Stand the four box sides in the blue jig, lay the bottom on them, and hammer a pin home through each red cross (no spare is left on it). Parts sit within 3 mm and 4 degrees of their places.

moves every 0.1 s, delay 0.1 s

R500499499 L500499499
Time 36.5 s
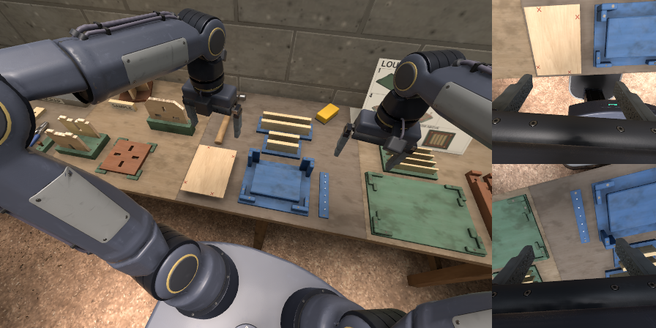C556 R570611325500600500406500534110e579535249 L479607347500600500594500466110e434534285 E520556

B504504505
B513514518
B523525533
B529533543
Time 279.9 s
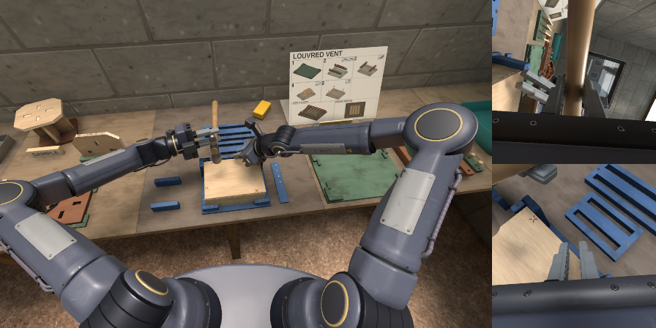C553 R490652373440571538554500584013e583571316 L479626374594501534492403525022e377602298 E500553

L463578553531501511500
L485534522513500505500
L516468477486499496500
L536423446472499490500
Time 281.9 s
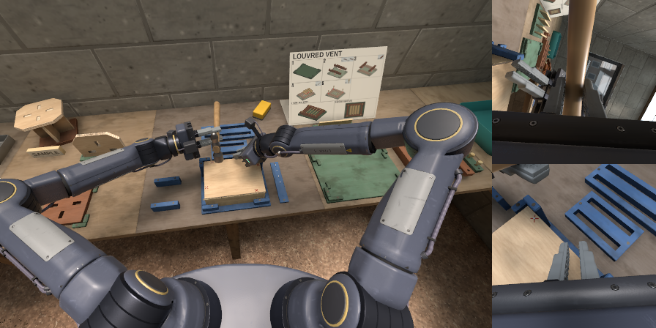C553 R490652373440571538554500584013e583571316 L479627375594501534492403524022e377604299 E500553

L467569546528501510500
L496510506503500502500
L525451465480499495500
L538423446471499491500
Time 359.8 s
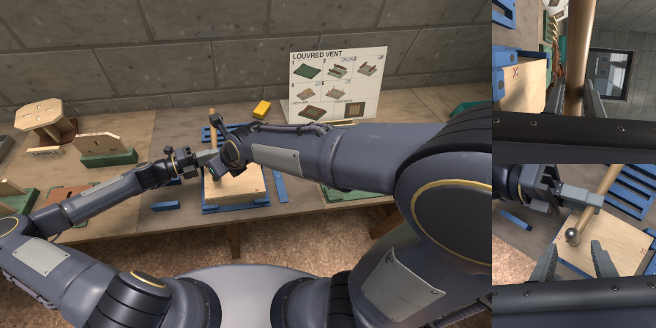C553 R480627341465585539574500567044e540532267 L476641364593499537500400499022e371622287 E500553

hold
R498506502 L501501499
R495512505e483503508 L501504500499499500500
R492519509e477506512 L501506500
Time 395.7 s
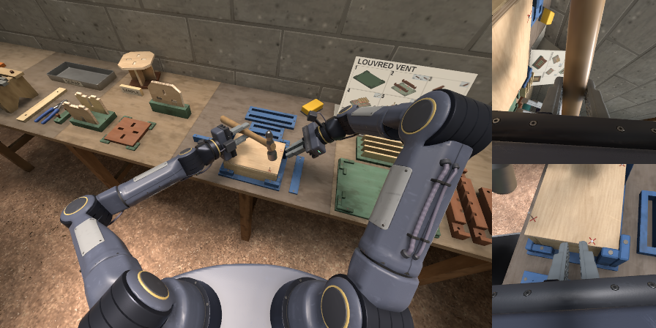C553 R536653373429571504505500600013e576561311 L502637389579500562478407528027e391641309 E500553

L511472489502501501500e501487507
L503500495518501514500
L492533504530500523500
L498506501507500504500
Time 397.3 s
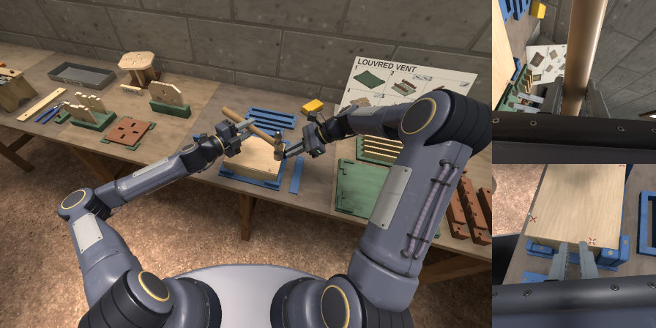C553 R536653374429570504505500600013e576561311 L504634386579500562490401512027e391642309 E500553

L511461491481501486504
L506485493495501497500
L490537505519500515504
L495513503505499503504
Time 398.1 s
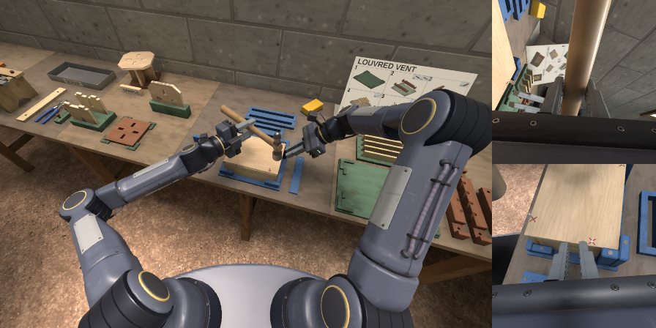C553 R536653373429570504505500600013e576561311 L505634386579500562491401511026e391643309 E500553

L496497503477501482504
L503481499475500481504
L502489499488500491504
L500498499498500498504
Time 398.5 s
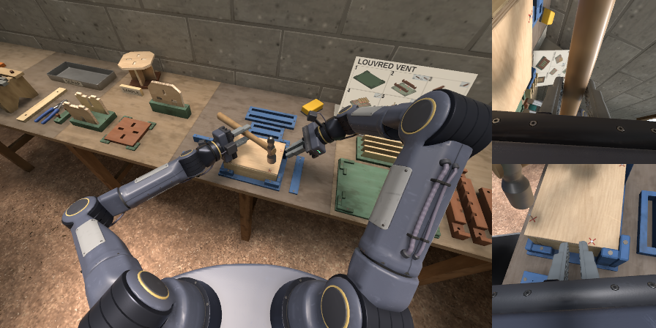C553 R536653373429571504505500600013e576561311 L503637388579500561479406527026e391642309 E500553

L499499499500500499500
hold
hold
hold
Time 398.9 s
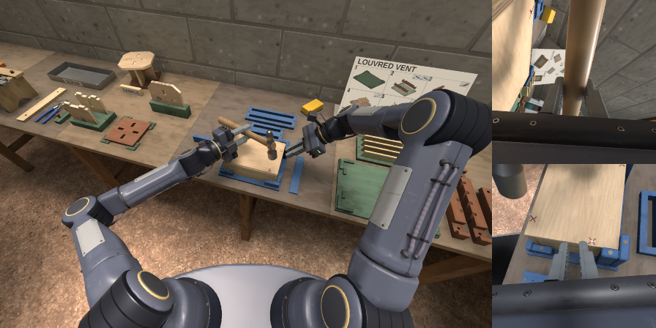C553 R536653373429571504505500600013e576561311 L503637388579500561479406527026e391642309 E500553

L497499498501498500490
L494499496502496502500
L489499493505493505500
L485498492507491507500
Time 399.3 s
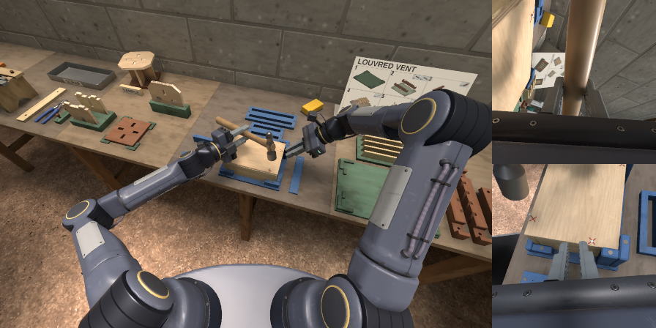C553 R536653373429571504505500600013e576561311 L500637386575501566482404522026e390645306 E500553

L482499491509489508500
L481499491509488509500
L484499492508489508500
L488501494507491506500
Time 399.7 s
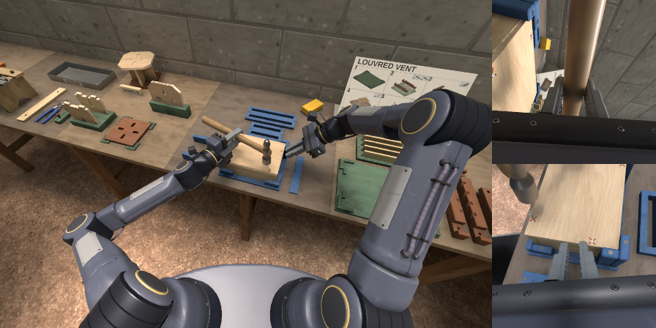C553 R536653373429571504505500600013e576561311 L493638383563501577494400506026e389653300 E500553

L492509495504495503500
L495514496
L498512498500500499500
L500508499500500500510
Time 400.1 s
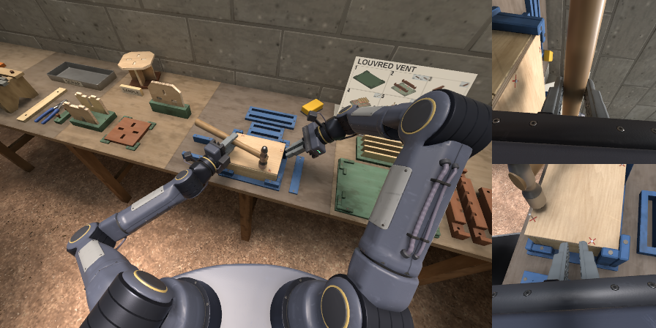C553 R536653373429571504505500600013e576561311 L490642382560500580497400502026e390659295 E500553

L500504499500500500507
L500501498500500499500
hold
L500499499
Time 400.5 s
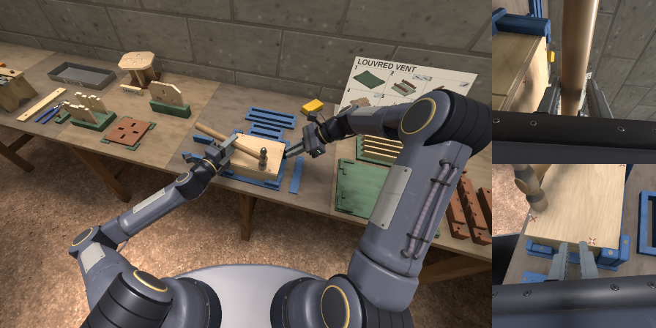C553 R536653373429571504505500600013e576561311 L490644382559499580497400501033e390661295 E500553

hold
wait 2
L501499499
L504499496
L509499492
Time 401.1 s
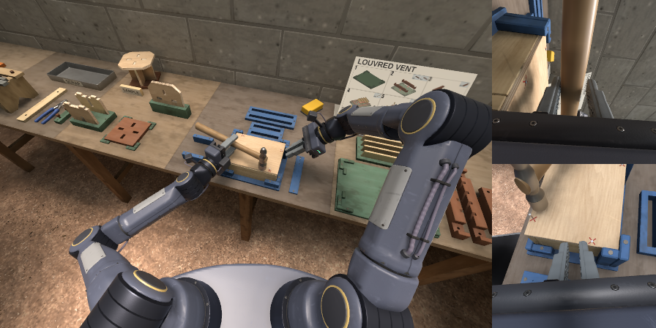C553 R536653373429571504505500600013e576561311 L491644382559500580497400502033e391661295 E500553

L513499489501499501500
L515499488e507501508
L515499487500499501500e504496510
L515498486500499501500e504493512
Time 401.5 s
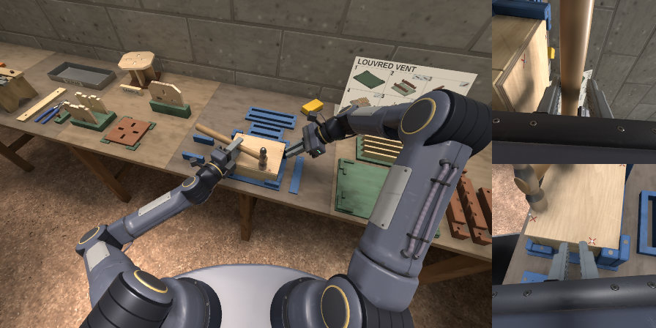C553 R536653373429571504505500600013e576561311 L496644377558500581498400501033e393662297 E500553

L515499487e505494512
L515499488501499500500e506493513
L514499489501499501500e506495512
L511498490e506496510
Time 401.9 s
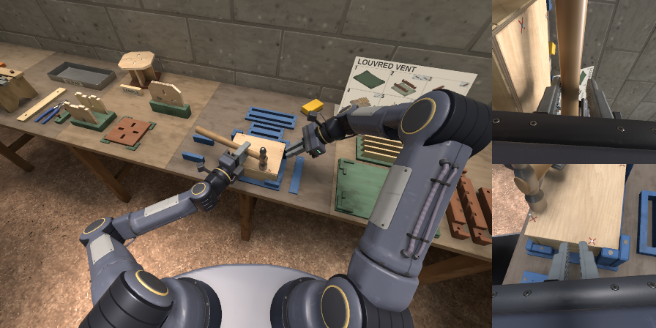C553 R536653373429571504505500600013e576561311 L502644373557500582499400500033e396659302 E500553

L507499493e503497506
L502499497
hold
L499499499500500500467
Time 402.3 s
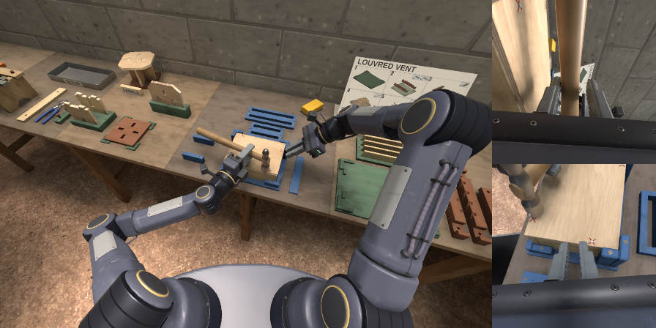C553 R536653373429571504505500600013e576561311 L504644371557500582500400500033e396659304 E500553

hold
hold
hold
hold
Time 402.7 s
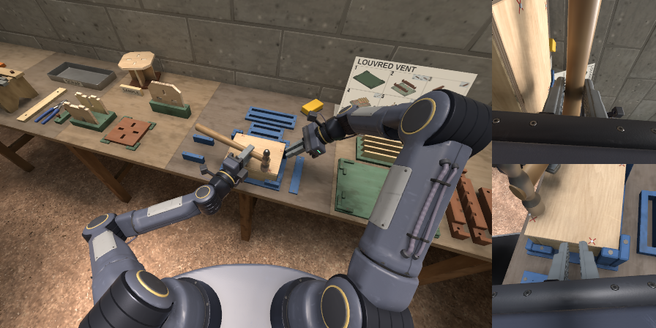C553 R536653373429571504505500600013e576561311 L504644371557500582500400500023e396659303 E500553

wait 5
L500498499
L500493499
L501487499e498485511
L501480499e496473517
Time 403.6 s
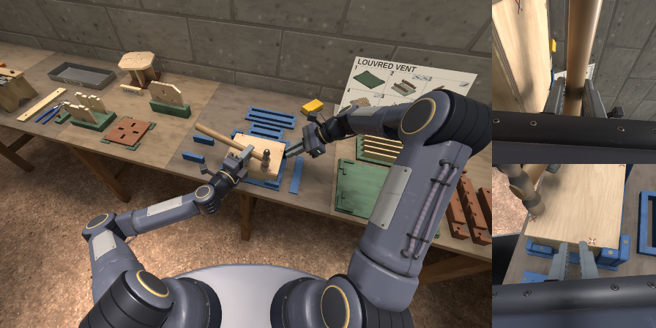C553 R536653373429571504505500600013e576561311 L504642371557500582500400500023e396656305 E500553

L501475499e496471516
L500476499e498478511
L499483499e500488506
L500491499e500495503
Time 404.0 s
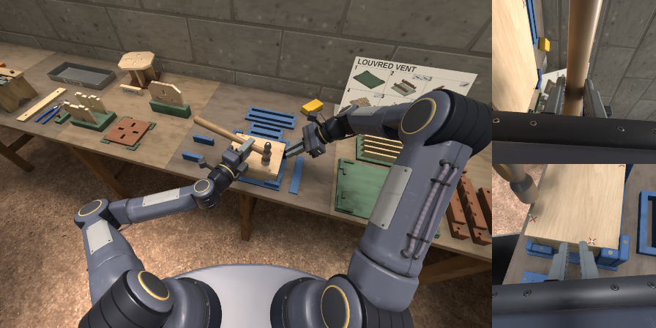C553 R536653373429571504505500600013e576561311 L504634371557500582500400500023e395646311 E500553

L500496499e500498501
hold
hold
L519485493494504492500
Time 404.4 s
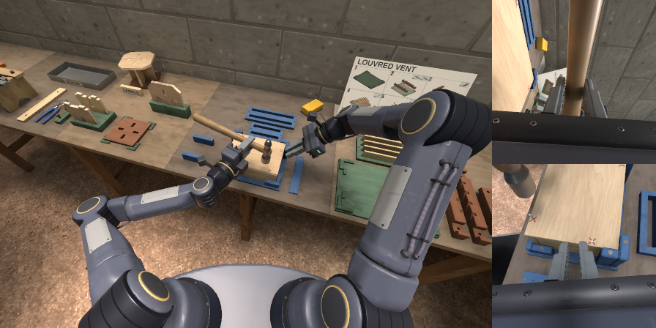C553 R536653373429571504505500600013e576561311 L504633371557500582500400500023e395646311 E500553

L539472487489508484500
L549465483487511481500
L541475486489511485500
L499522502504507502500e489515485
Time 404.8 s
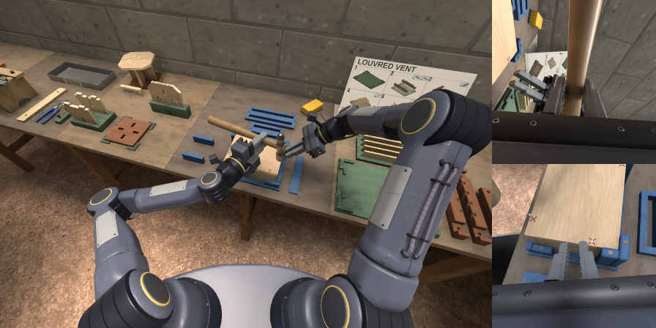C553 R536653373429571504505500600013e576561311 L519622366566500575481403517023e406644320 E500553

L453576521522502521500e454536445
L451569518520499520500e460530449
L506489494496500496500e506495508
L553426477477501478500e547466557
